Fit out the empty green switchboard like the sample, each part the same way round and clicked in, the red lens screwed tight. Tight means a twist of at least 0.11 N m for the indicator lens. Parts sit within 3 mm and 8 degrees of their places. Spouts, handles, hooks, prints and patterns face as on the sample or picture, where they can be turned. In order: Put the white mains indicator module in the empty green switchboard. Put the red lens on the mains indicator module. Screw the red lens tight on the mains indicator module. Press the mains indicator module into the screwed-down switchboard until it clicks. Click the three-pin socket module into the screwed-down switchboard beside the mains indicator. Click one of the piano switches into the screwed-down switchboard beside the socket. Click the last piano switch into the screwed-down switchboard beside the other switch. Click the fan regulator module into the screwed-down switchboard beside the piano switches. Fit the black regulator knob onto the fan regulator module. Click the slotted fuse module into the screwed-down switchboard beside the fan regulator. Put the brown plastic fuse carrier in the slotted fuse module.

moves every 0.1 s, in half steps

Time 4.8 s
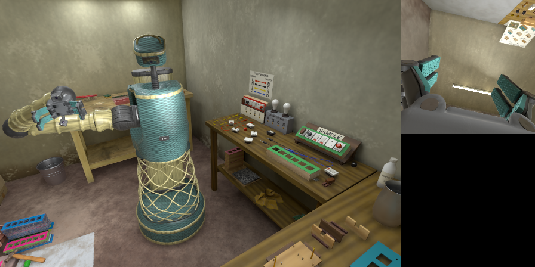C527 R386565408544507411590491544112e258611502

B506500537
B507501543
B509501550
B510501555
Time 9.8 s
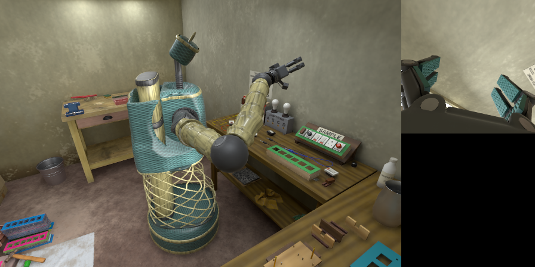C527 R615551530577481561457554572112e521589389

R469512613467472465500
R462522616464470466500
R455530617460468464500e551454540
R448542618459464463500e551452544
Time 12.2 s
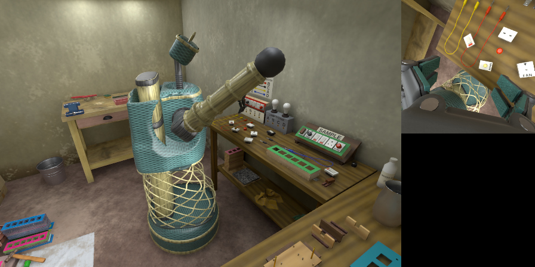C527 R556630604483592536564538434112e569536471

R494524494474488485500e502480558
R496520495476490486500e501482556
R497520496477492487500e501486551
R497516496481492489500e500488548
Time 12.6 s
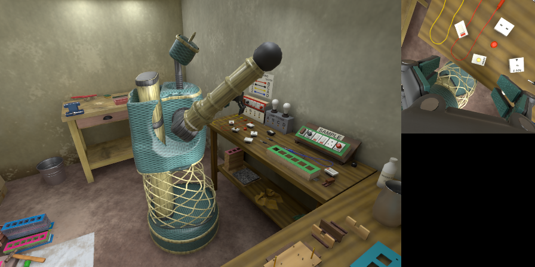C527 R555635603490598518572519434112e569532482

R499512497483492490500e500488541
R502510497484494491500e499490538
R501508498486496492500e498492533
R501506498489496491500e499494527
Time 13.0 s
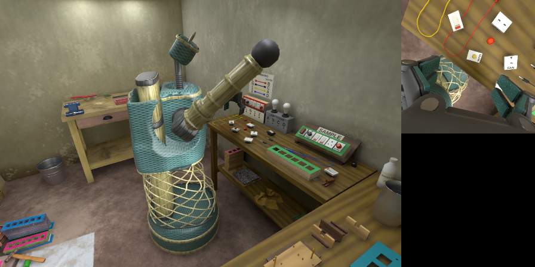C527 R555638602496600505576506436112e569530491

R501504498492496493500
R501504498493498496500
hold
R499500502498500499500
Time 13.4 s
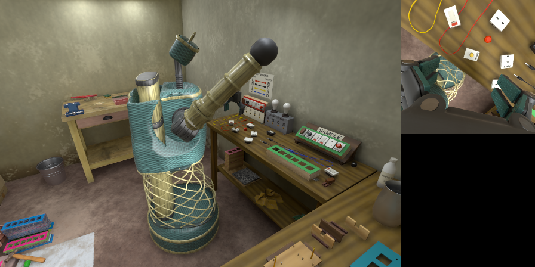C527 R555638602500600500578500437112e568529494

R498500499
hold
hold
hold
R503504504500500500460
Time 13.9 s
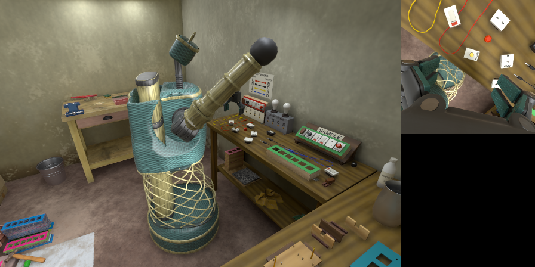C527 R555638602500600500578500437112e568529494

R506512506
R511528509e517516514
R516546512e524524523
R518562512e525524533
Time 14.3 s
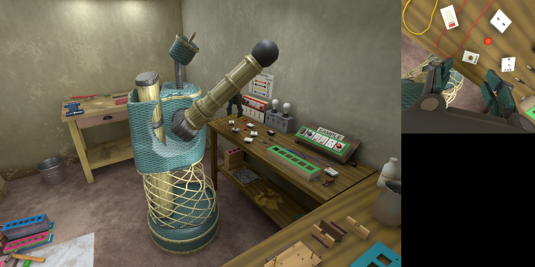C527 R557644604500600500578500437072e571532498

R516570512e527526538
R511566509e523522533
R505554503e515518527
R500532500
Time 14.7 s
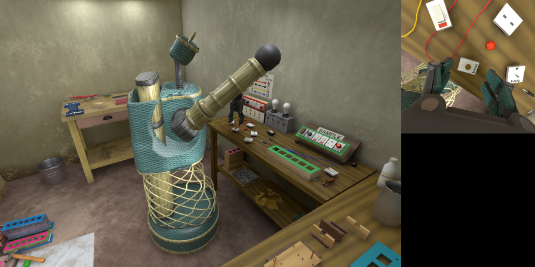C527 R560657605500600500578500437072e576537505

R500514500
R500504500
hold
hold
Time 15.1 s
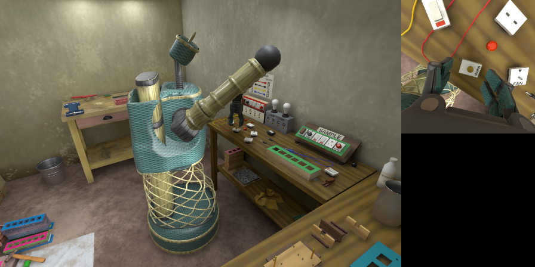C527 R560661605500600500578500437072e577537506

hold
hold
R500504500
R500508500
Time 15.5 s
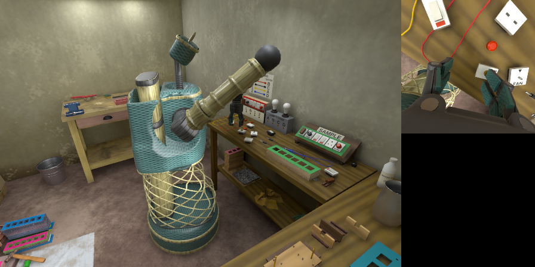C527 R560661605500600500578500437072e577537506

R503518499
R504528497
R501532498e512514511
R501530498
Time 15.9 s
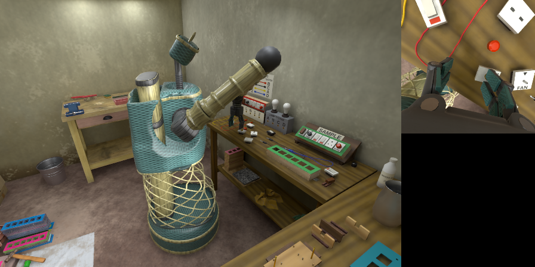C527 R561666605500600500578500437072e578539509

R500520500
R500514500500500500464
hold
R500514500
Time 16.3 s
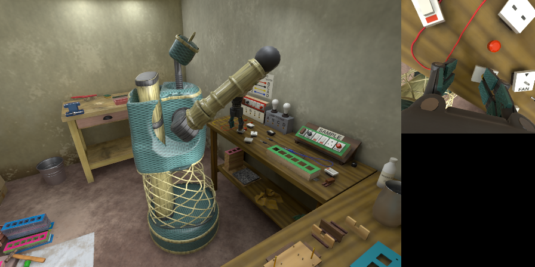C527 R561667605502600499578498437051e578539511

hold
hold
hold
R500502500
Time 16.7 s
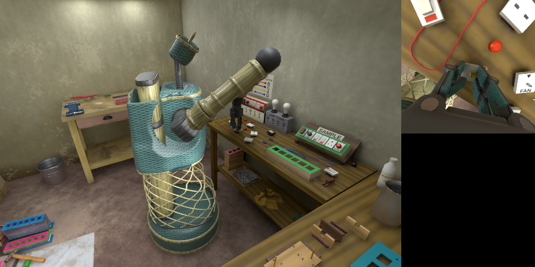C527 R561669605501600500578499437033e579540510

R500498500
R500486500
R501474498502500501533
R504468497500496500500e498496476
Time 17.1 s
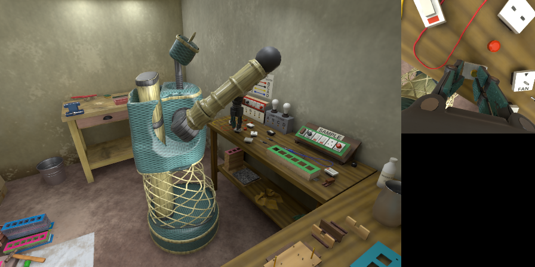C527 R561666605500600500578500437037e578539508

R507470495500494500500
R514478492500492500500
R516488488500490500500
R513496489500490500500
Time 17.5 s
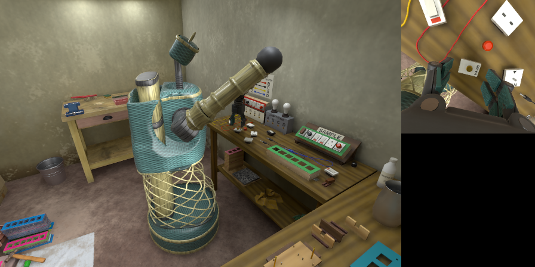C527 R563661603500600500581500442072e578539502

R507498495
R503498499500498500500
hold
hold
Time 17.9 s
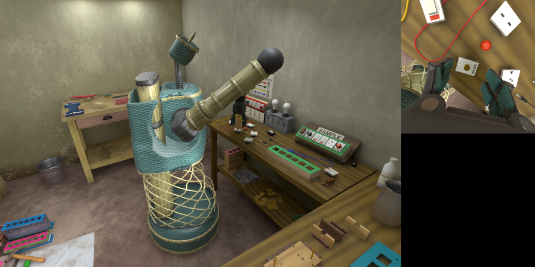C527 R564661602500600500583500444072e578540501

R502504501
R499508502
R497518505
R497528505
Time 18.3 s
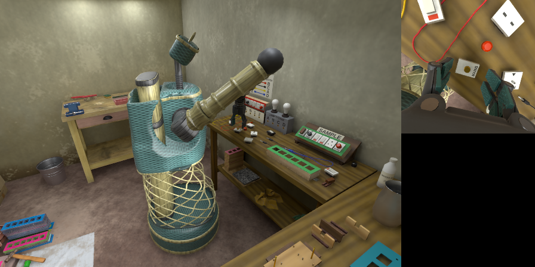C527 R564663603500600500583500444072e579540503

R497532505e513514518
R498530503e514516517
R500522500500502500500
R500510500
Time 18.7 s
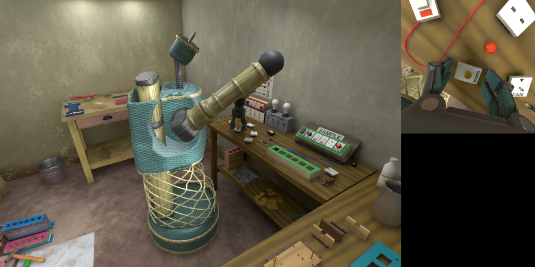C527 R564669604500600500583500444072e581543506

hold
R500500500
R500500500500500500466
hold
hold
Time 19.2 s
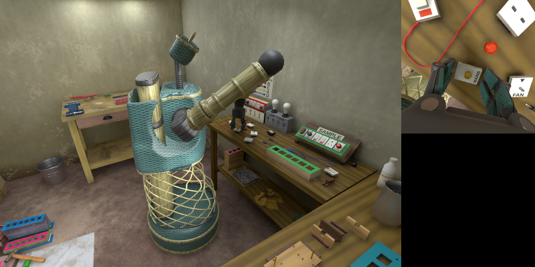C527 R564669604500600500582500443053e581543506

hold
hold
hold
R500492500
R501478498
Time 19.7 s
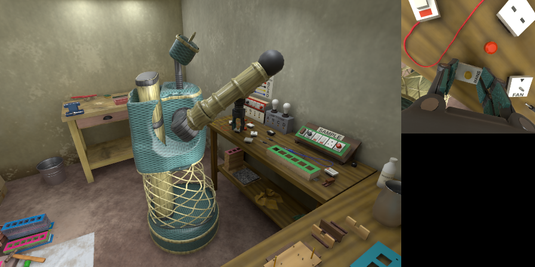C527 R564669604500600500582500443051e581542506

R505452491505504496500e480476466
R511430481509512491500e463460438
R523428458518524485500e444446411
R538440436524534477500e428440391
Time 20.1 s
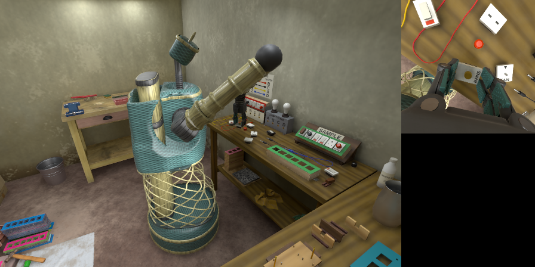C527 R567656599507599507577499436051e573534493

R549462413528542474500e419444386
R556484401528544474500e422458394
R559494395521546479500e436478402
R558498393513546489500e451496408
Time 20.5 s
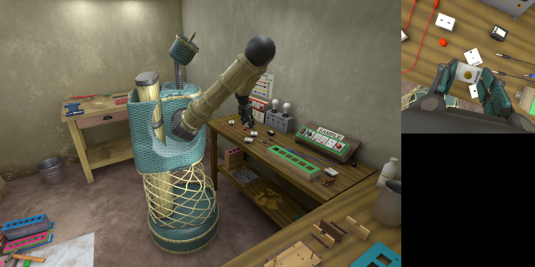C527 R579651578529593521552503415051e557526469

R561500392508546498500e458508410
R561500392504546500500e464516416
R561500392503546502500e464520418
R558500393503546502500e463522422
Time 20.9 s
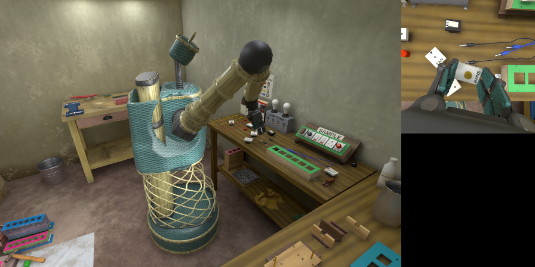C527 R592651554535592516520509403051e549529448

R559500391504546500500e462524424
R560500389504546500500e462526428
R561500390504546500500e464526434
R561500392506546501500e465528439
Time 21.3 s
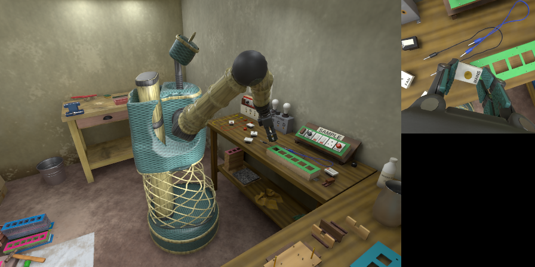C527 R604651530539592508487515402051e540536431

R559500391506546501500e466530442
R559498391505546498500e468530447
R559500391506546501500e471530454
R561500390506546506500e475530459
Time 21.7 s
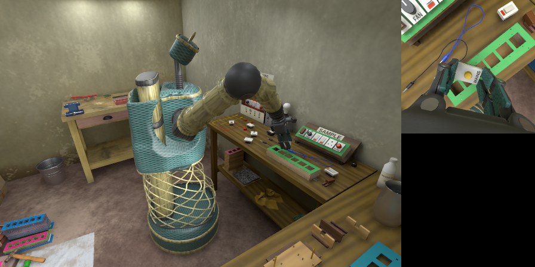C527 R615651510540592502459520411051e533543418

R560500389506546517500e488530468
R557500394508546530500e503528479
R553500401511546538500e518526492
R546502413509542542500e531522501
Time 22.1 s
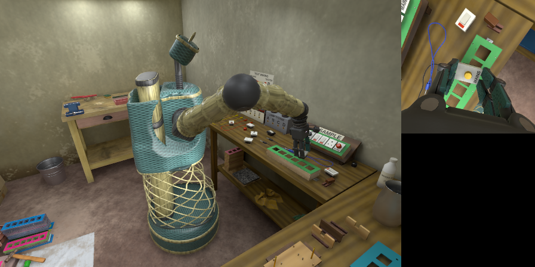C527 R629651483520598498425514436051e532551412

R533502436507532533500
R522502460504522525500
R511504481502512513500
R505504496500506504500
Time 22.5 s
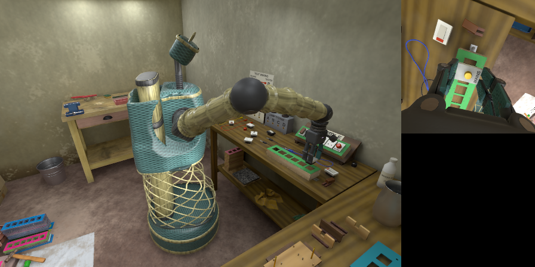C527 R634652473500600500413501451051e538553414

R500504500
R499502502
R499502502
hold
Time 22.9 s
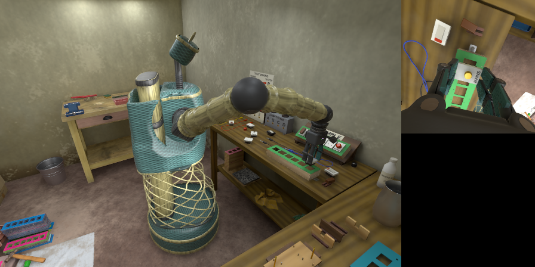C527 R634653473500600500412500452051e538553414

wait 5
R499498502
hold
hold
R500500500
R501504498
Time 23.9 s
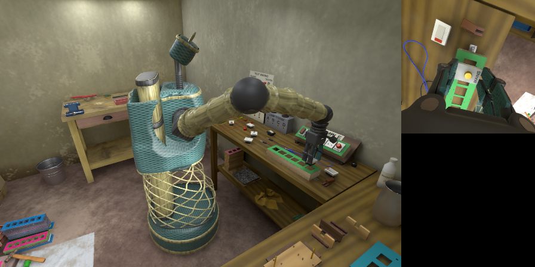C527 R634653473500600500412500452051e538553414

R500506496
R500508496
R501514498
R500520500
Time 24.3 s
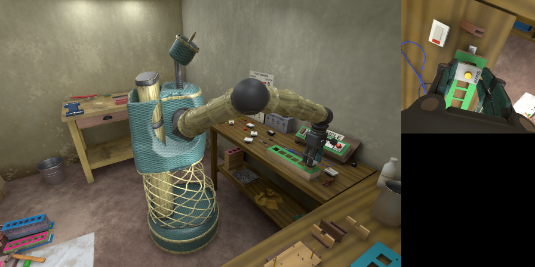C527 R635656472500600500412500452051e539554414

R499522502e506512497
R499522502
R500522500
R499520502
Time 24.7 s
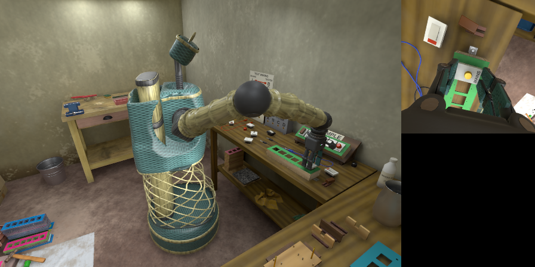C527 R635661472500600500412500452051e540556414

R499520502
R499522502
R499528502
R497538501
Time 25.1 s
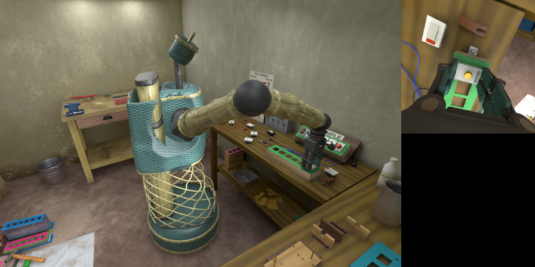C527 R635662472501600500412500452051e541556414

R498540499e510518494
hold
hold
hold
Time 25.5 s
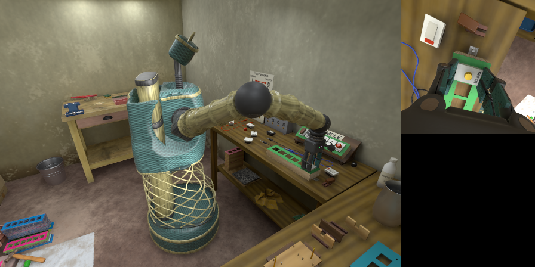C527 R635664472501600499412500452051e542557414

R500512500
R500500500
R499496502
hold
hold
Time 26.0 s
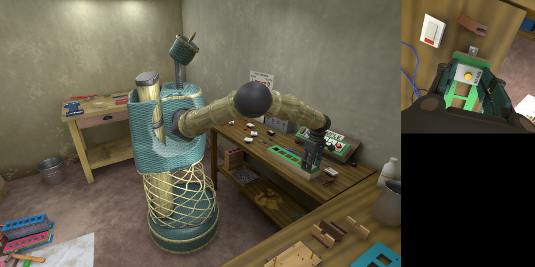C527 R635664472501600500412500452051e541556414

R499496502502498501512
R499498502
hold
R500496500
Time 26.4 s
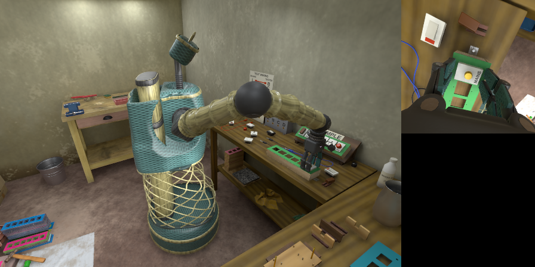C527 R634663472500600500413500451063e541556414

R500488500
R499478502
R496468511498496495500e486490497
R492466523496492486479e479486497
